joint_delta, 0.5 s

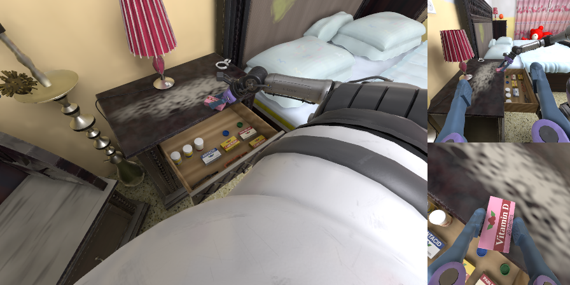R joints -19 67 5 107 -113 38 -4, 479 -464 178, 68 20 -71, 28 -96 1, 45. L joints 50 20 -22 82 113 -80 137, 546 70 458, -10 -99 -7, -97 8 23, 100. Torso joints 73. Camera 91 -52 648, 41 -42 -81, -72 -70 0

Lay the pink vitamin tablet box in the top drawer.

R298434668626423515544499
